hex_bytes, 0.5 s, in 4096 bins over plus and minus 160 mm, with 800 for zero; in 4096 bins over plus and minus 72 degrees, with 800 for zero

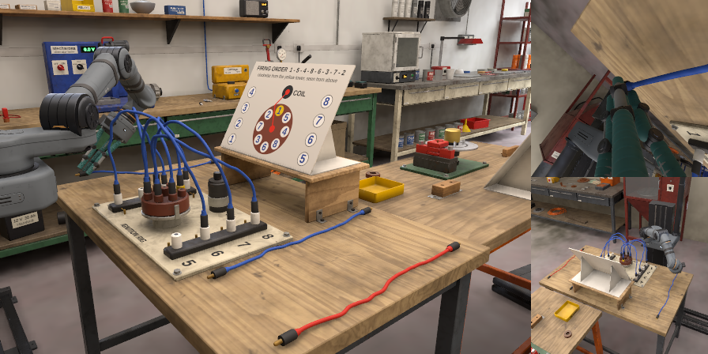R -583 375 1365, -55 70 -45, 54 71 45, 19. Base. Camera 446, 0 29 96, 100 1 0

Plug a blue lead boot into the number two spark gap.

5668FB5AF6BC72BB0BFFD800800800
